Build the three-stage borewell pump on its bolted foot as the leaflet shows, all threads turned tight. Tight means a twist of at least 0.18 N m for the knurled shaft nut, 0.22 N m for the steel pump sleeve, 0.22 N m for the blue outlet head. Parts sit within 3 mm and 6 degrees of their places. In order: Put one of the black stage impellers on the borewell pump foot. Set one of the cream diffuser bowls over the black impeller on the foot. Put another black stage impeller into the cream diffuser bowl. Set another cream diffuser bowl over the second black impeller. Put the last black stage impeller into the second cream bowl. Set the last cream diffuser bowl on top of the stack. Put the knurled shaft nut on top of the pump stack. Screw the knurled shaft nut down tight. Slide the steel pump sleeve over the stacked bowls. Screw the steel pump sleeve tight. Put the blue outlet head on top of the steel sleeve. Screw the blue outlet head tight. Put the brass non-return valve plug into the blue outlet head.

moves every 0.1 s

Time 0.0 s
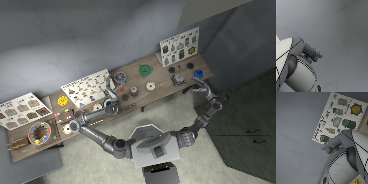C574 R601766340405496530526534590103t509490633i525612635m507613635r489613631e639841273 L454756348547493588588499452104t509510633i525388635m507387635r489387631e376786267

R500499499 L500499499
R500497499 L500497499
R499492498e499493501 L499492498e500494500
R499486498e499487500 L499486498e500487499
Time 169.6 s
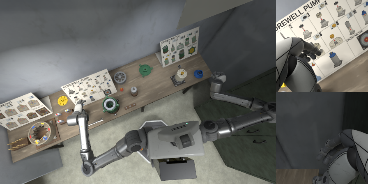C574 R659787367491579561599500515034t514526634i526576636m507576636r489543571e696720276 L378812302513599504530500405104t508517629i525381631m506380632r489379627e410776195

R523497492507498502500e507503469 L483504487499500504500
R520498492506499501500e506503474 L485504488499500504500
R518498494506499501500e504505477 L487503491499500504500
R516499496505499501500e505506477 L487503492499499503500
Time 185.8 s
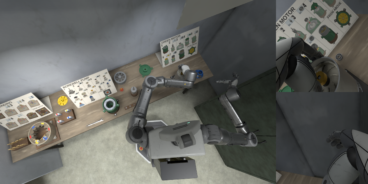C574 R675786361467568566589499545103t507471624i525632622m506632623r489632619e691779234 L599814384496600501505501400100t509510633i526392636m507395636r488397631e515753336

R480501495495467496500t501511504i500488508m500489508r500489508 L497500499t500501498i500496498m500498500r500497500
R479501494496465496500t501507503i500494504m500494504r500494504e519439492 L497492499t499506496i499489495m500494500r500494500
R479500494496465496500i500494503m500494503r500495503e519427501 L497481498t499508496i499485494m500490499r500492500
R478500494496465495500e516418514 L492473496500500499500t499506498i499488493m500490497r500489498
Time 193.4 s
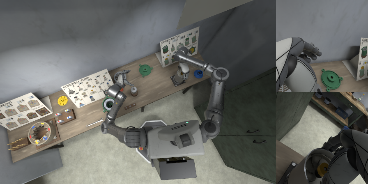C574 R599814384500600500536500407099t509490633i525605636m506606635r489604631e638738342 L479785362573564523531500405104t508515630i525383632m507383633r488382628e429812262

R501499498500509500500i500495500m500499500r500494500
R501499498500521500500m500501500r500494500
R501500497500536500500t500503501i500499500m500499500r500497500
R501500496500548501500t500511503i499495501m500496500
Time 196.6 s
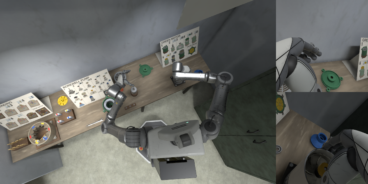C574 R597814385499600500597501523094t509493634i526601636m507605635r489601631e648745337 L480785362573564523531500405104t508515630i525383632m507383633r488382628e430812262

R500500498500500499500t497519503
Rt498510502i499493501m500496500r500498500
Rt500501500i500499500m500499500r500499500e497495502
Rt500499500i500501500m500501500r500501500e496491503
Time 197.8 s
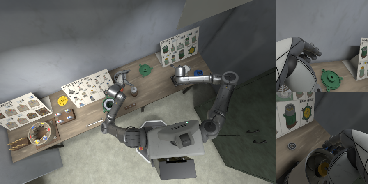C574 R596815385501600500574500567103t508482628i525618632m507618632r489617629e654739334 L479785362573564523531499405104t508515630i525383632m507383633r488382628e430812262

R499499495500442501500t500502501
R500499494501441501500t500502502
R500500494501442501500t500502501e539487468
R501499495500442501500t500501501e533482470
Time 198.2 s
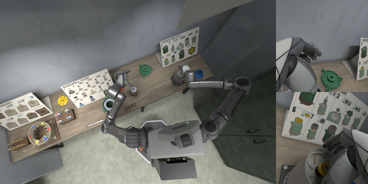C574 R596815383502600500499500600103t508485630i525617632m507618632r489618628e670735322 L480785362573564523531500405104t508515630i525383632m507383633r488382628e430812262

R501499495500442501500e525479475
R502499496500445502500e514473484
R502499496500453502500e499464497
R502498497499459502500
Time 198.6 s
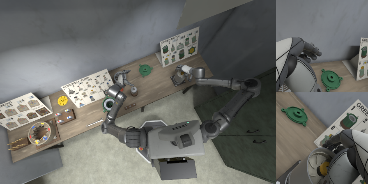C574 R596815381501600500432501573103t508484630i525617632m507618632r489618628e675723316 L480785362573564523531500405104t508515630i525383632m507383633r488382628e429812262

R501498498499466502500
R501496501500478501500
R501497501501487500500
R502498499500490500500
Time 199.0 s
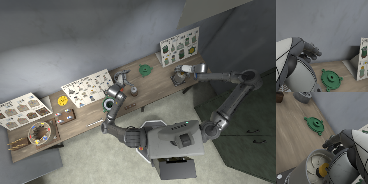C574 R596815381500600501413500549103t508485630i525617632m507618632r489618628e664705322 L479785362573564523531499405104t508515630i525383632m507383633r488382628e429812262

R501496502501491501500e470477514
R501496502501491500500e488497508
R502502496499490499500e496507506
R504503495498490499500e492503507
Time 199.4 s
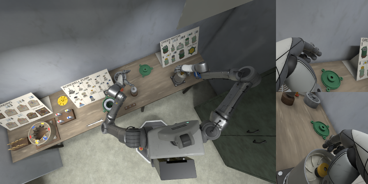C574 R597814381500600501407500536103t508485630i525617632m507618632r489618628e658701326 L480785362573564523531500405104t508515630i525383632m507383633r488382628e430812262

R502500498499490500500e491502507
R500499499500490500500
R500500498500490500500e494505506
R500499499500485500500e494507507
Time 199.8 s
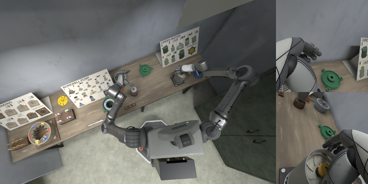C574 R597814381500600501402500521103t508485630i525617632m507618632r489618628e655701327 L479785362573564523531500405104t508515630i525383632m507383633r488382628e430812262

R502499499500469500500e489516513
R503499499499452500500e484528519
R504500500499444500500e482539522
R505500501499443499500e480544522
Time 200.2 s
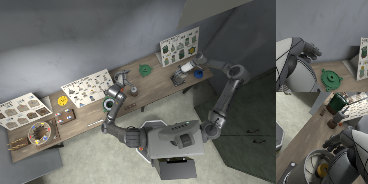C574 R598814381499600501411500455103t508485630i525617632m507618632r489618628e651710333 L480785362573564523531499405104t508515630i525383632m507383633r488382628e430812262

R504500501499442499500e474545522
R504500502499443499500e464535522
R502500502499442499500e458525520
R499499503500442499500
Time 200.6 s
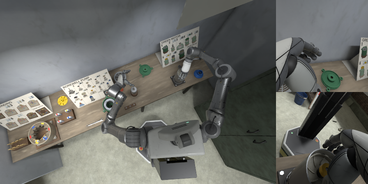C574 R600815383499600501473501404103t508485630i525617632m507618632r489618628e640723341 L480785362573564523531500405104t508515630i525383632m507383633r488382628e430812262

R498499503500442498500
R498498503500445498500
R498498501500455499500
R499499500499467499500
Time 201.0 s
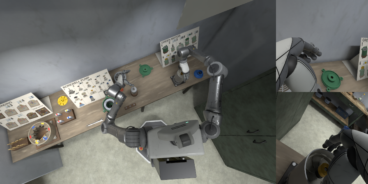C574 R600814384499600500542501409103t508485630i525617632m507618632r489618628e626722345 L479785362573564523531499405104t508515630i525383632m507383633r488382628e429812262

R499499500500482499500
hold
R500499499500499500500
hold
hold
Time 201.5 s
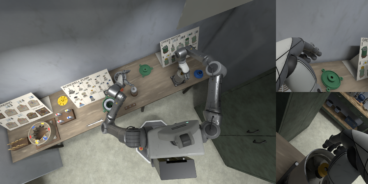C574 R599814384500600500551500414103t508485630i525617632m507618632r489618628e624720346 L479785362573564523531499405104t508515630i525383632m507383633r488382628e430812262

Rt500503501i500499501m500499501r500498501
Rt501505503i500496503m500496503r500495503
R500500498500501500500m500495503
Rt501504502i500494503m500495502r500495502
Rt501506501i500494501m500494500r500494500
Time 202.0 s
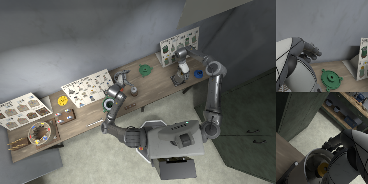C574 R599815384500600500550500414103t509489633i525614634m507613635r489613631e624720346 L479785362573564523531500405104t508515630i525383632m507383633r488382628e430812262

R501499499i500495501m500495500r500495500
R501499499500501500500t500499500i500499500m500495500r500495500
R501499499500503500500i500503499m500494500r500495500
R501499499501512500500r500495500
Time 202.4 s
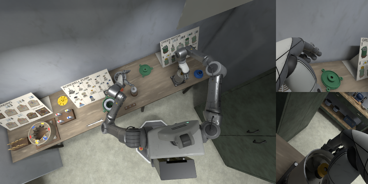C574 R599814384500600500549500413102t509489633i525609636m507607635r489607631e624721346 L479785362573564523531500405104t508515630i525383632m507383633r488382628e430812262

R501499498501524500500m500495500r500495500
R501500496500539501500t500501500m500499500r500498500
R502500495500551501500t500509502i500498501m500497501
R501500495500557501500t500517504i500493502m499495501
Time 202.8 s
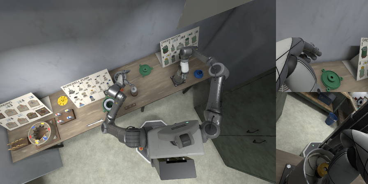C574 R599815383501600500500500400100t509491633i525610636m507605635r489602631e632725344 L479785362573564523531499405104t508515630i525383632m507383633r488382628e430812262

R501499495500558501500t500521503i500490502m499493500e542503485
R500500495500558501500t499518503m499491500
R499500495500558501500t500520503i499492502m500490500r500499500
R498500495501558501500t499518503m500489500r500498500
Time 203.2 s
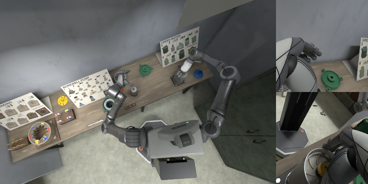C574 R599815382501600500426501433095t509495634i525606637m507605635r489603631e650724336 L479785362573564523531499405104t508515630i525383632m507383633r488382628e429812262

R497500496501558501500t499518503
R497500497501558502500t499518503i500491502r500496501e538485471
R497500497501559502500t499519503m500490500
R497500498501559501500t499520503
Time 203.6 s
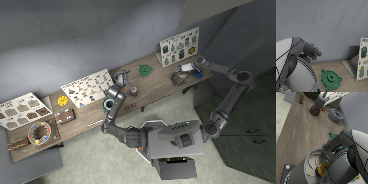C574 R597814381501600500400501510096t509493634i525607637m507605635r488602632e665717325 L480785362573564523531500405104t508515630i525383632m507383633r488382628e430812262

R496500499501558501500t499520503r500498500
R496500499501558501500t499519503
R495500500501558501500t498519503e470464512
R496499502501558500500t498519503e469477515
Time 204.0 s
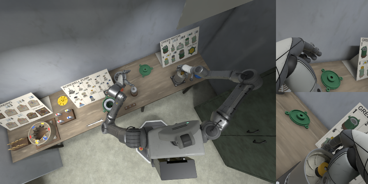C574 R596815382499600499441500581096t509493634i525606637m507604636r488601631e661703324 L480785362573564523531500405104t508515630i525383632m507383633r488382628e430812262

R498499502501557499500t498520503i499494501r501498500e478499515
R500500501501557498500t499521503m500492500e487519516
R501500501501558498500t498521503e488533519
R501500501500558498500t498520503e478531523
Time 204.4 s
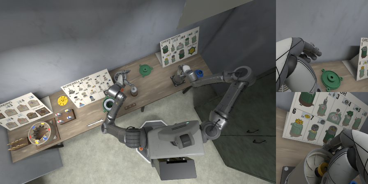C574 R596815384498600500519500598094t509494634i525605637m507604636r489602631e655708330 L479785362573564523531500405104t508515630i525383632m507383633r488382628e430812262

R502500501499558498500t498519502m500490499r500497500
R502500501500558498500t498518502e456510525
R503500501500556498500t498518502
R503500500500546499500t497518502
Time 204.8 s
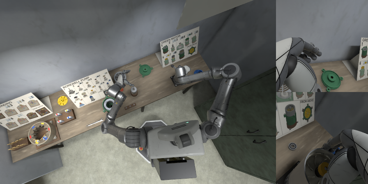C574 R597815385499600501585500552093t509495634i525605637m507604635r488601631e642714339 L479785362573564523531499405104t508515630i525383632m507383633r488382628e430812262

R502500499499534499500t497518502e477506510
R501500498499518499500t497517502
Rt497517502m500489500
R501499498500501500500t497517502i499494501
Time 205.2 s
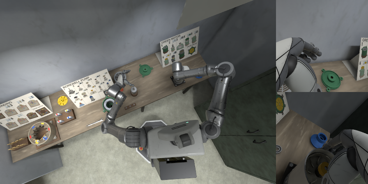C574 R597815385500600500597500523093t510495634i525605637m507605635r488602631e636715341 L479785362573564523531499405104t508515630i525383632m507383633r488382628e430812262

Rt496516502
Rt496516502
Rt497512502i499496501m500492500r501498500
Rt499504501i500499500m500497500r500499500
R500500499500499500500t500501500i500501500m500501500r500501500
Rt500501500
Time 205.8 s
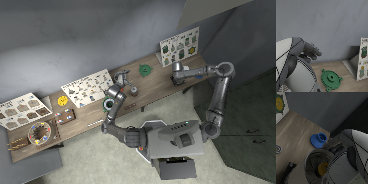C574 R597815385500600500597500523096t509493634i525607636m507606635r488603631e636716341 L479785362573564523531500405104t508515630i525383632m507383633r488382628e430812262

Rt500501500i500501500m500501500r500501500
R501499498500499500500t500499500r500501500
R501499498500497500500t500497499i500502499m500503500r500503500
R500499499500488500500t499493497i500507497m500509499r500508500
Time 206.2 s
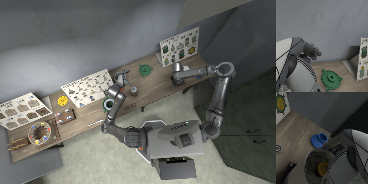C574 R597815385500600500596500526100t509492633i525608636m507608635r488605631e636715341 L479785362573564523531499405104t508515630i525383632m507383633r488382628e430812262

R499499499500476500500t499490495i499512494m500511497r500512498
R498499497500460500500t499494497i500509496r500512497e523494490
R499500496500449500500i500504499
R499500495500443501500e541495479
